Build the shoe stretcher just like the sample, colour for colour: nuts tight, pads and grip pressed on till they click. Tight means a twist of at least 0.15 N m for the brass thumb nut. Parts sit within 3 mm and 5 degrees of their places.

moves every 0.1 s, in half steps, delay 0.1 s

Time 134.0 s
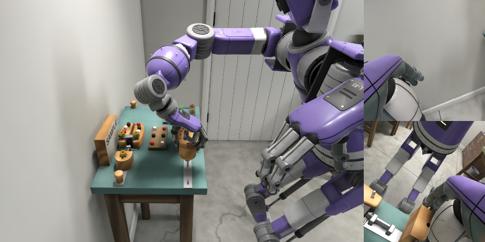C531 R504617409500600500600500499048t515515624i524578625m506578625r490542556e513551466 L542558317501600500598499518096t515512623i521394624m504394625r487393622e624555308

R498510501497498499500
R498510501
R500512500
R500500500
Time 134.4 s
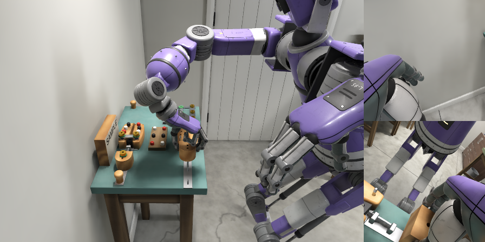C531 R503619409501600499600499500048t515515624i524578625m506578625r490542556e513552467 L542558317501600500598499518096t515512623i521394624m504394625r487393622e624555308

hold
hold
Rt501524495r500501500
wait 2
R500498500
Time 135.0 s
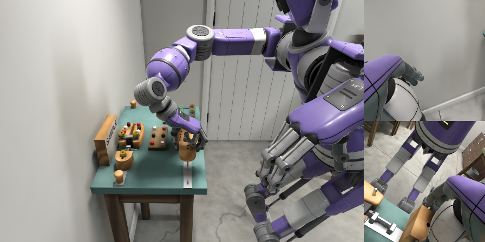C531 R503619409500600499600500500048t515515624i524578625m506578625r490543556e513552467 L542558317501600500598499518096t515512623i521394624m504394625r487393622e624555308

R500494500498500501500
R502490499
hold
hold
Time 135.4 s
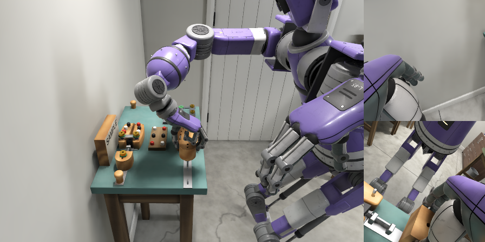C531 R504617409500600498600500500048t515515624i524578625m506578625r490543556e513551467 L542558317501600500598499518096t515512623i521394624m504394625r487393622e624555308

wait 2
R503502501501502502500
R504506500
R502510499
R500512500
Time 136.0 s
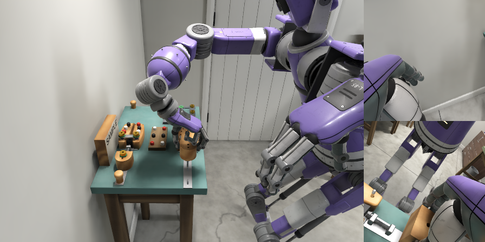C531 R504618409499600498600501499048t515515624i524578625m506578625r490543556e513552468 L542558317501600500598499518096t515512623i521394624m504394625r487393622e624555308

R500512500
R500512500
R500510500
R500510500
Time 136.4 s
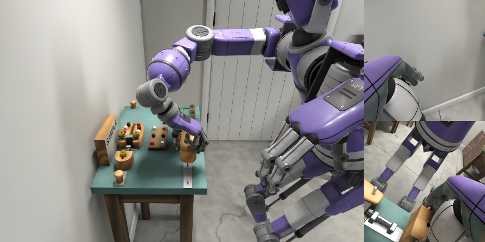C531 R504621409499600498600501499048t515515624i524578625m506578625r490543556e513553467 L542558317501600500598499518096t515512623i521394624m504394625r487393622e624555308

R500510500
R500510500
R500512500
R500512500
